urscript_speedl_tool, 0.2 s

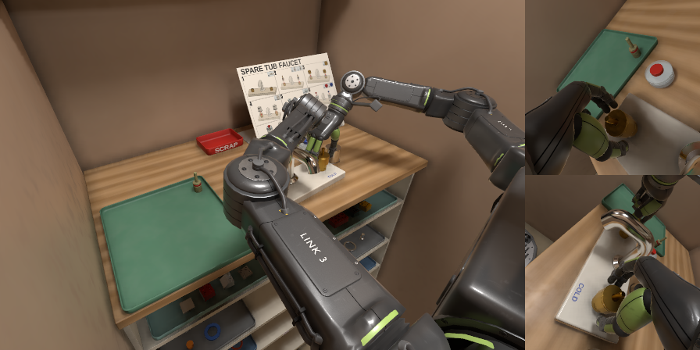R 176 439 721, 0 100 -1, -82 0 -57, 54, tips 15 12 124, 23 81 125, 6 81 125, -10 40 66, -21 40 59. L -6 433 577, 0 100 -1, 98 0 21, 54, tips 15 -12 125, 24 -82 125, 6 -81 125, -10 -40 66, -21 -39 59. Base. Camera 505, -1 57 82, 100 1 0

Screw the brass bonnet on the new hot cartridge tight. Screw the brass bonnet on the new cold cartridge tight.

speedl(in_tool([-0.001, -0.005, 0.001, 0.03, 0.01, 0.03]), a=5) # right
rq_move(173) # right
set_thumb([0.000, 0.036, 0.000]) # right
set_index([0.000, -0.037, 0.000]) # right
set_middle([0.000, -0.037, 0.000]) # right
set_ring([0.000, 0.000, 0.000]) # right
set_little([0.000, 0.000, 0.000]) # right
speedl(in_tool([0.005, -0.003, 0.002, 0.00, 0.00, 0.03]), a=5) # left
rq_move(174) # left
set_thumb([0.000, -0.030, 0.000]) # left
set_index([0.000, 0.037, 0.000]) # left
set_middle([0.000, 0.037, 0.000]) # left
set_ring([0.000, 0.000, 0.000]) # left
set_little([0.000, 0.000, 0.000]) # left
set_base([0.000, 0.000, 0.00])
